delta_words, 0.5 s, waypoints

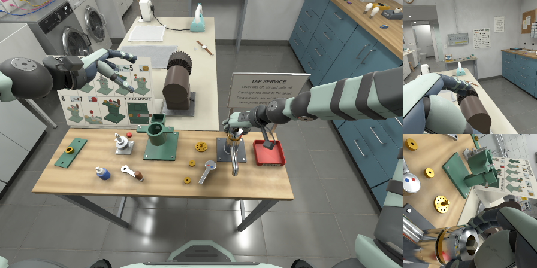R 127 511 394, 7 96 28, -96 -1 29, 47, tips 12 11 105, 20 70 105, 5 70 105, -8 36 47. L -181 271 398, 73 64 24, 10 24 -97, 81, tips 13 11 103, 20 -89 104, 5 -89 105, -8 -34 55. Base. Head 0 53. Camera 644, 0 80 60, 100 0 0

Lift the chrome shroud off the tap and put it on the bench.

R right 19 up 49 near 14 close 14t502520497i498487499m500490498r500501500 L near 1 tipaway 0t500500500i500500500m500500500r500500500 B500500500
